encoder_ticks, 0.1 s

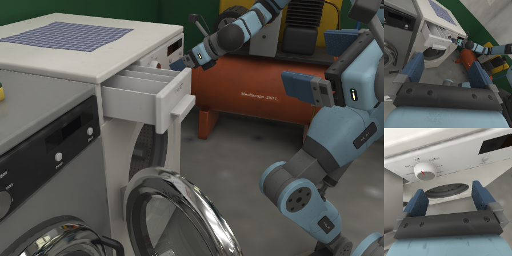R joints -13 50 -21 126 -18 -90 -90, 413 -468 792, 52 -65 -56, -77 -64 2, 94. L joints 18 34 -30 119 -83 48 -24, 489 100 969, 17 -98 -14, -88 -21 43, 94. Torso joints 269. Camera 872 441 1112, -43 -77 -47, -88 46 4
1902,2615,1807,3481,1843,1023,1019,94,2252,2440,1712,3399,1100,2589,1774,94,269

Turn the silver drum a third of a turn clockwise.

1877,2586,1807,3466,1738,1025,853,94,2252,2440,1712,3399,1100,2589,1774,94,269
